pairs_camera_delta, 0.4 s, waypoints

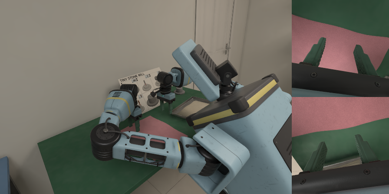R 127 83 1004, 10 91 40, -64 -25 72, 56. L -63 161 867, 9 92 39, -63 -25 73, 56. Base. Camera 1395, -9 -91 -40

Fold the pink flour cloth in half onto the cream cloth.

R: position x=-17 y=+84 z=+22 rotation rx=+0.0 ry=-0.5 rz=-0.1 | L: position x=+25 y=+69 z=+50 rotation rx=+0.0 ry=-0.5 rz=-0.1 | base forward=+0 left=+0 turn_left=+0.0
